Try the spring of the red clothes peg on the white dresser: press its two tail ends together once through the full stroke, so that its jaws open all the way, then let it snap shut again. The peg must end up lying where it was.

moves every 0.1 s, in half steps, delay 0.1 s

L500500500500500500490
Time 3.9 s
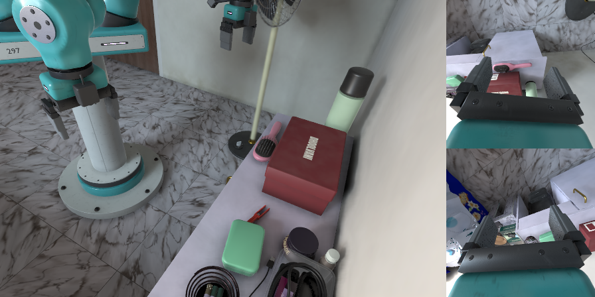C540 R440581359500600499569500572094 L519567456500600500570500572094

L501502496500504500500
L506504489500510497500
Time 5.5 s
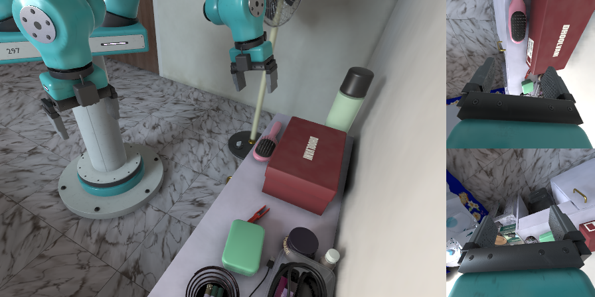C540 R440581359500600499569500572094 L530580400532594489568469434084

L484522409509564477500
L478524406509564475500
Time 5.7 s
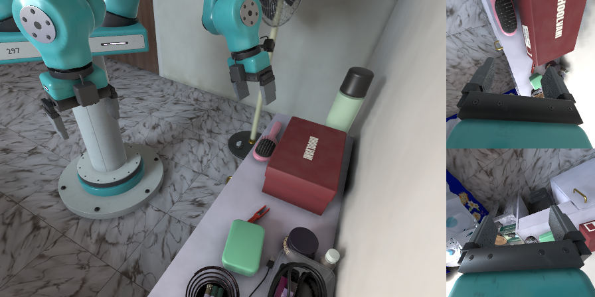C540 R440581359500600499569500572094 L528582390536592484547467418084

L468526402509562475500
L456530395509562475500
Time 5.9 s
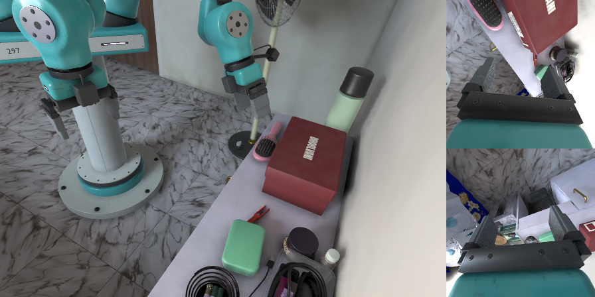C540 R440581359500600499569500572094 L525585380540589478522467408084

L443534388510562473500
L433538383510562470500
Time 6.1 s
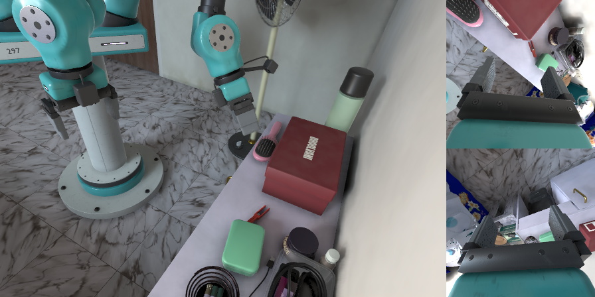C540 R440581359500600499569500572094 L521588371542587473503469405084

L457540396510560468500
L504544421509558466500
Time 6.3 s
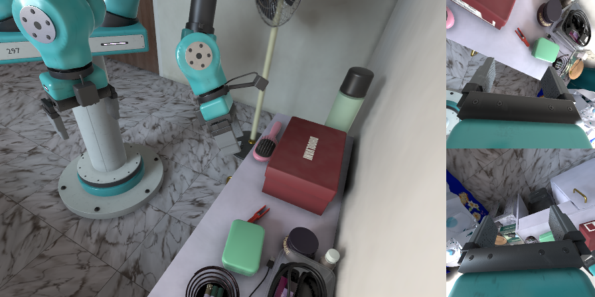C540 R439581359500600499569500572094 L514593356546582465471476407084

L532550438509556466500
L539554448507552465500
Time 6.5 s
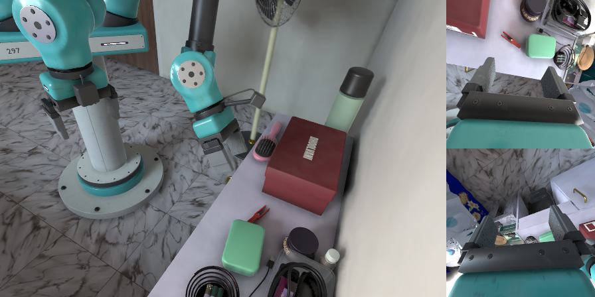C540 R440581359500600499569500572094 L517599348548577458449485415084

L533550459506544469500
L530548471504534476500
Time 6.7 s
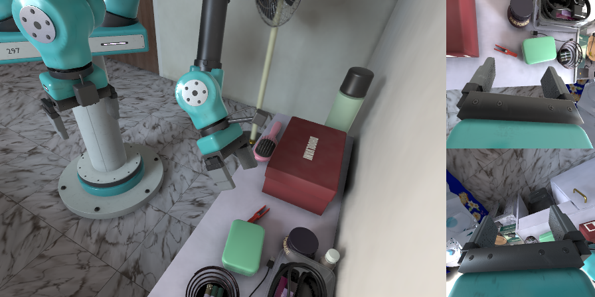C540 R440581359500600499569500572094 L520604344549572452434494425084

L523538483503520486500
L514526494500508494500
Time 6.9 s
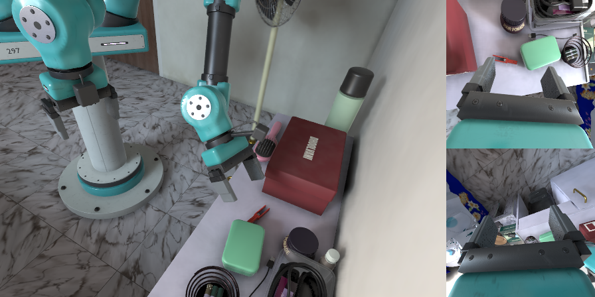C540 R440581359500600499569500572094 L523609341549570449428499431084

L510516502
L506514503
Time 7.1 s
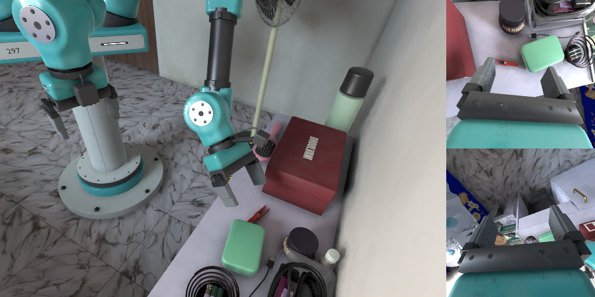C540 R440581359500600499569500572094 L524611342549570448427500431084

L500508500
L500506500
